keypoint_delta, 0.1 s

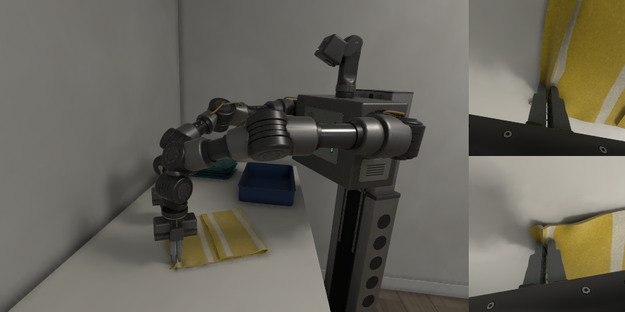R -210 487 873, 0 100 0, 95 0 32, 4. L -148 487 672, 0 100 0, 95 0 32, 4. Base. Camera 503, 1 27 96, 100 -3 0

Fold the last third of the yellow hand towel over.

R501492501505500501496500498 L500492499497500499506500501
